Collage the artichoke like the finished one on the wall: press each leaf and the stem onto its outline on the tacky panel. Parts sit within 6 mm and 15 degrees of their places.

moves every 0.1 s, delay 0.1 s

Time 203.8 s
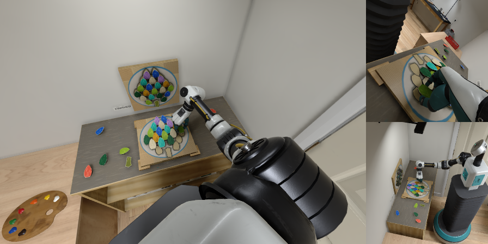C552 R494669368502600501417502444015t516527624i515570625m506544568r490542560l478540554e541614311 E460552

R500506498
R500514498501499499500t499503499i500497499r500500501l501500501
R500517498t499502499m500500501
R499514498i501498500m500500502r500499502l500500502
R500507499500500500500t500504500i501497500
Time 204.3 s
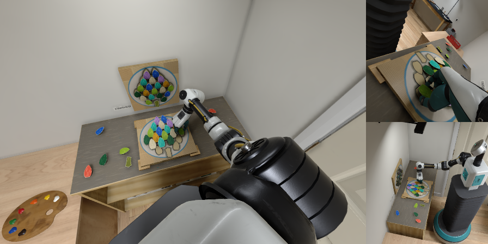C552 R494675368502600502418503443015t515526624i515570625m506544568r490541561l479540555e539615311 E460552

Rt500505499i501495499
R500499499m500500499r500500499l501500499
Ri500495499
hold
Rt500502500i500498500
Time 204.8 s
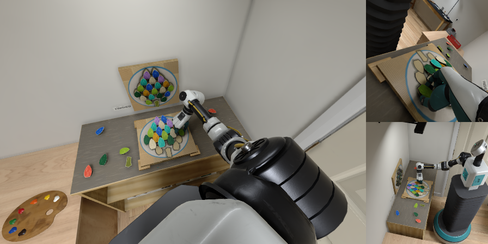C552 R494676368502600501418503443014t515527624i515569625m506544568r490541561l479540555e538615311 E460552

R500498499t500500501i501500500m500500501r500500501l500500501
R500496499t500498500i500503500
R501492498t500496500i500505500
R501489498t500492499i500506500m500500502r500500501l500500501
R501487498t500493500i500504500m500500503r500500502l500500502
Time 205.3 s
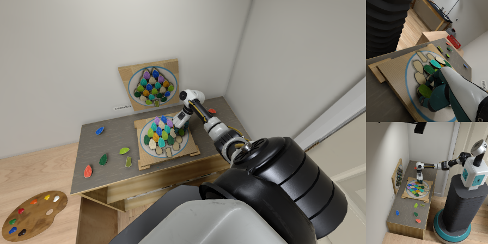C552 R494674368502600501418503443021t515523624i515574625m506544569r490541562l478540556e540615310 E460552

R499483501500503500500i500501500m500500504l500499502
R498479504500507500500r500500502l500499502
R495479511500515500500m500500502r500500502
R493482519499524500500l501500501
R491488524499532501500r500500502l501500501
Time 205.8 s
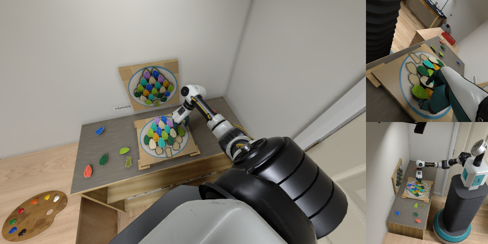C552 R493666372503600501409503459026t515518624i515575625m506544574r490541565l478539559e543613312 E460552

R490492527499535501500
R490496527500536501500
R490496527500535501500
R492497522500530501500
R494497516500522501500
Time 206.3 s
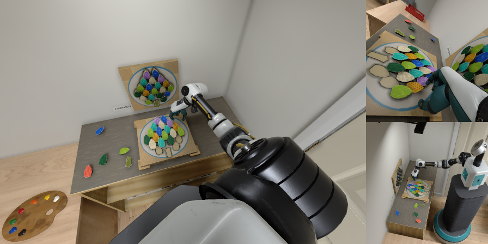C552 R488664385501600498401501515026t515518624i515575625m506544574r490541566l479539559e543613312 E460552

R496498509501513501500
R498498503501506500500
hold
hold
hold
B500500501
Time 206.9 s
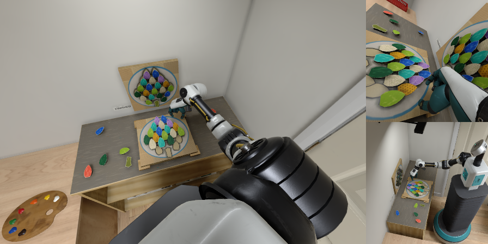C552 R488664387500600498404500527026t515518624i515575625m506544574r490541566l479539559e543614311 E460552

B503504509
B508512523
B514521539
B518527553
B521533564
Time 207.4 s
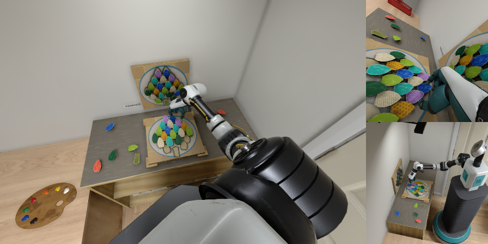C552 R486664387499600498404500527026t515518624i515575625m506544574r490541566l479539559e540614311 E460552

B523537571
B524537571
B522535568
B520531561
B516525550
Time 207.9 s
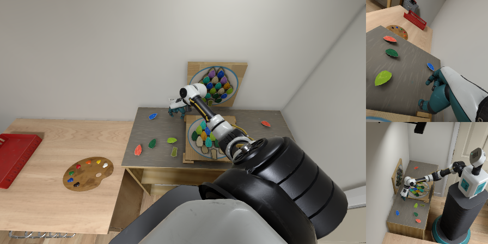C552 R488664387500600498404501527026t515518624i515575625m506544574r490541566l479539559e544614310 E460552

B512518535
B506509518
hold
hold
hold
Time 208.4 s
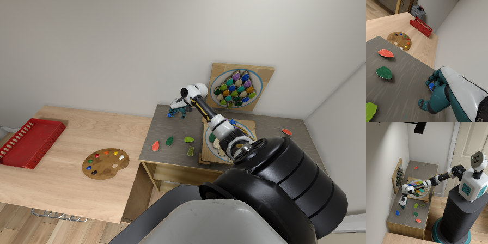C552 R489664387500600498404500527026t515518624i515575625m506544574r490541566l479539559e544614311 E460552

hold
hold
hold
hold
hold
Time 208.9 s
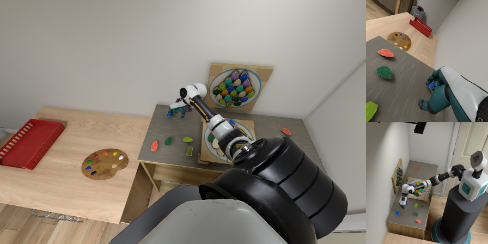C552 R488664387500600498404500527026t515518624i515575625m506544574r490541566l479539559e543614311 E460552

hold
hold
R499498499500501500500
R496498503500504500500
R493499508500510500500
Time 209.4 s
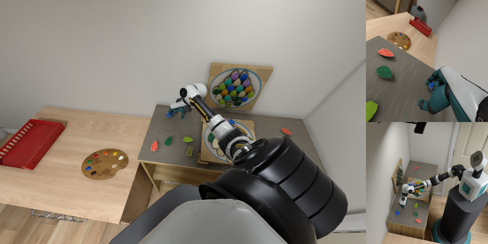C552 R487664388500600498404500528026t515518624i515575625m506544574r490541566l479539559e542614311 E460552

R487500517500519499500
R483501525501527498500
R478504530501532498500
R478508531501534498500
R479515529500532499500
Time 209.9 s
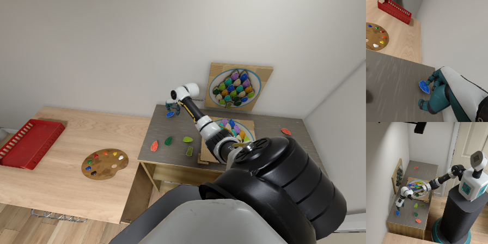C552 R480666400501600498425502566026t515518624i515575625m506544574r490541566l479539559e527615312 E460552

R483519524501527499500
R489519514501517499500
R495515506501508499500
R499508501
R500502499501501500500
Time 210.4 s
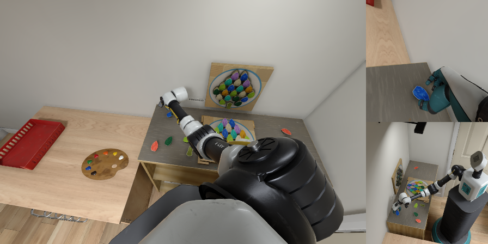C552 R475674407501600497444503583026t515518624i515575625m506544574r490541566l479539559e514612314 E460552

hold
hold
hold
hold
R499500499500491500500t500498500i500502500
R497503499500483500500
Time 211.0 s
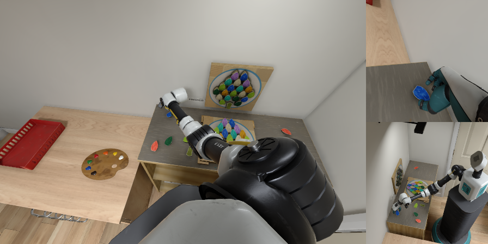C552 R475675407501600498442503581027t515518624i515575625m506544574r490541566l479539559e514612314 E460552

R498507500500485500500
R499512499
R500513498
R500512498
R500506498
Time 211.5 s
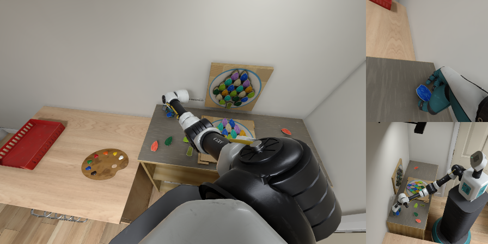C552 R474681407502600498432503573029t515516624i515577625m506544574r490541566l479539559e511607318 E460552

hold
Ri500501500
R500499498
hold
Ri500501501
Rt500505500i500496501
Ri500496500
